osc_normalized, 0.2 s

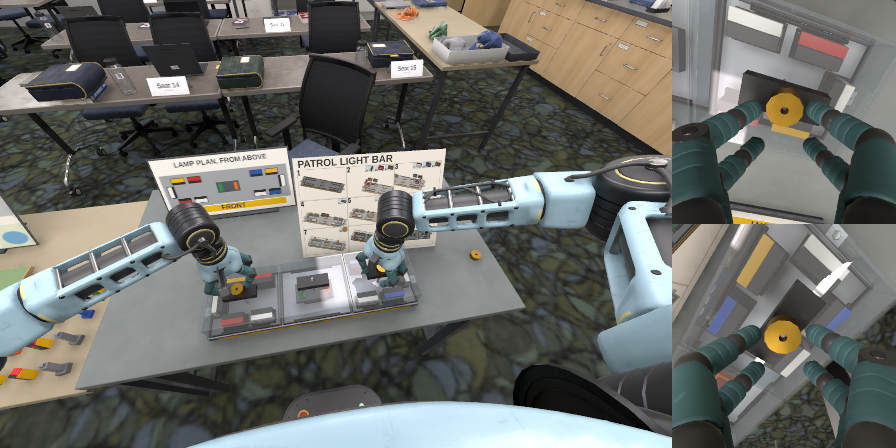R 392 -159 966, 0 0 -100, -77 -63 0, 36, tips 18 -26 131, 19 26 131, -19 26 131, -19 -26 131. L 416 194 968, 0 0 -100, -30 95 0, 36, tips 19 26 131, 19 -26 131, -19 -26 131, -19 26 131. Base. Camera 128 -11 1530, 60 -9 -79, -15 -99 0

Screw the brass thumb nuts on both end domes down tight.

[-0.013, -0.008, 0.002, -0.005, -0.001, 0.189, 0.35, 0.000, 0.000, 0.000, 0.000, 0.000, 0.000, 0.000, 0.000, 0.000, 0.000, 0.000, 0.000, 0.000, 0.000, 0.000, 0.000, 0.000, 0.000, 0.37, 0.000, 0.000, 0.000, 0.000, 0.000, 0.000, 0.000, 0.000, 0.000, 0.000, 0.000, 0.000, 0.000, 0.000, 0.000]
